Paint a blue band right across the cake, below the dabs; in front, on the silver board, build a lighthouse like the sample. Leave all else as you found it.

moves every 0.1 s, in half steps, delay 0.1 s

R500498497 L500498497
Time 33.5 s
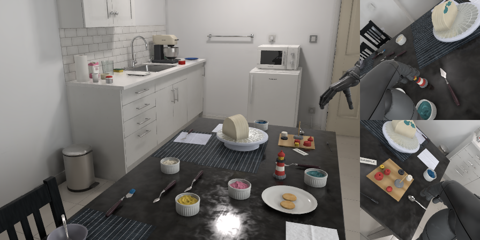C517 R735589678500600500403500523096t515488623i521606624m504606625r487607622l472604602e833562685 L669590584500600500597500477096t515512623i521394624m504394625r487393622l472396602e692566502

B500498501
B499494502
B499488504
R504498502 B498482506
B498476508
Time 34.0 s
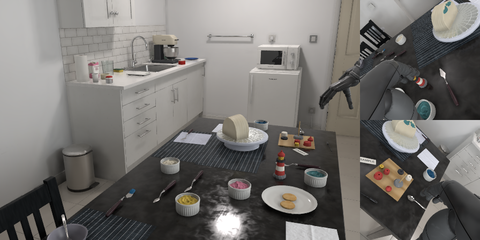C517 R734589680500600500403500523096t515488623i521606624m504606625r487607622l472604602e833562687 L669590586500600500597500477096t515512623i521394624m504394625r487393622l472396602e693566504

L504498502 B497470511
B496464513
B495459515
B495454516
B496450517
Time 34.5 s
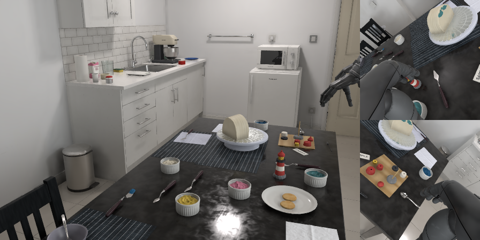C517 R736589696500600500402500518096t515488623i521606624m504606625r487607622l472604602e833562709 L676590599500600500598500482096t515512623i521394624m504394625r487393622l472396602e703566519

B495446519
B495442521
B494438522
B494435522
B494433523
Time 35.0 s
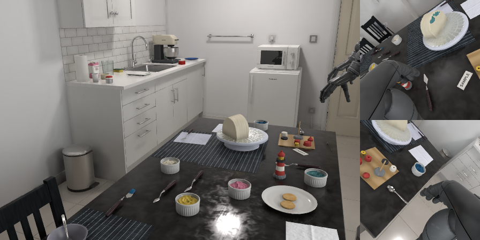C517 R736589718500600500401500511096t515488623i521606624m504606625r487607622l472604602e832562734 L682590617500600500599500489096t515512623i521394624m504394625r487393622l472396602e714566536

B494431525
B494429526
B493427526
B493428525
B493428525
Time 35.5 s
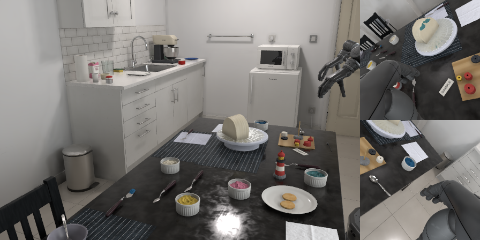C517 R733589747500600500400500502096t515488623i521606624m504606625r487607622l472604602e828562771 L689590641500600500600500498096t515512623i521394624m504394625r487393622l472396602e727566563

B494429525
B494430525
B494432524
B494434523
B494438521
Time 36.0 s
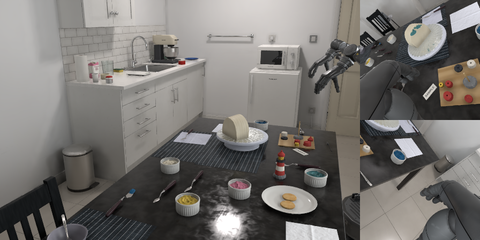C517 R728589778500600500400500493096t515488623i521606624m504606625r487607622l472604602e819562814 L694590669500600500600500507096t515512623i521394624m504394625r487393622l472396602e741566598

B494441521
B495443520
B496449518
B496453516
B496458515
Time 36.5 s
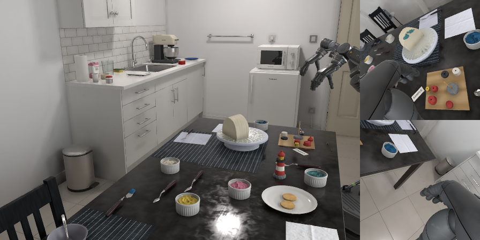C517 R722590800500600500401500486096t515488623i521606624m504606625r487607622l472604602e811562842 L696590689500600500599500514096t515512623i521394624m504394625r487393622l472396602e748566621

B496463513
B496469511
B497474509
B498480507
B499486505
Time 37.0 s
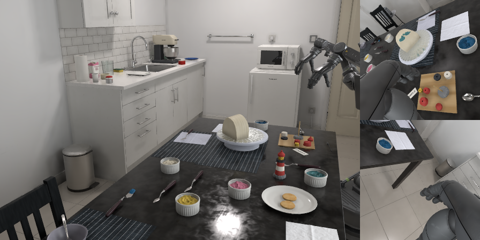C517 R719589812500600500402500482096t515488623i521606624m504606625r487607622l472604602e805562858 L696590699500600500598500518096t515512623i521394624m504394625r487393622l472396602e751566633

B499492503
hold
B501497502
B502495503
B503491505
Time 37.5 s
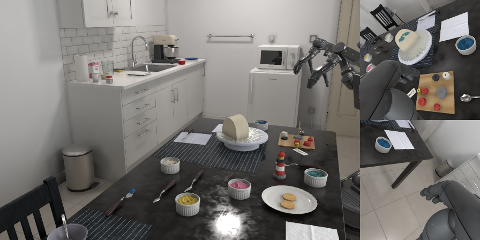C517 R718589813500600500402500481096t515488623i521606624m504606625r487607622l472604602e804562860 L696590700500600501598500519096t515512623i521394624m504394625r487393622l472396602e751566635

B504487506
B506483508
B507480509
B508477511
B509474513
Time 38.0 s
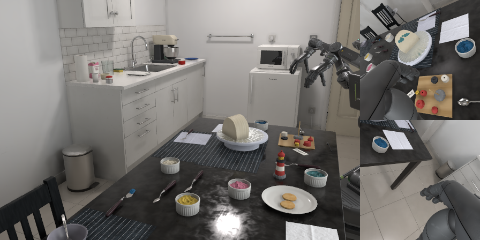C517 R710589819500600500402500478096t515488623i521606624m504606625r487607622l472604602e796562868 L692590706500600500598500522096t515512623i521394624m504394625r487393622l472396602e749566642

B510471514
B512468515
B513465517
B514463519
B514460520
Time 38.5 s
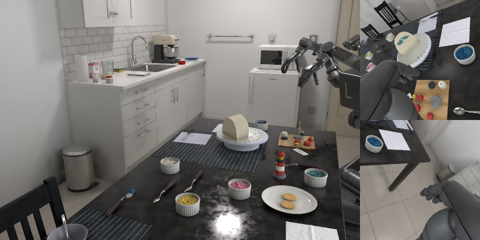C517 R696589827500600500404500473096t515488623i521606624m504606625r487607622l472604602e779562882 L685590714500600500596500527096t515512623i521394624m504394625r487393622l472396602e745566653

B516456522
B517453523
B517451524
B518449525
B520446526
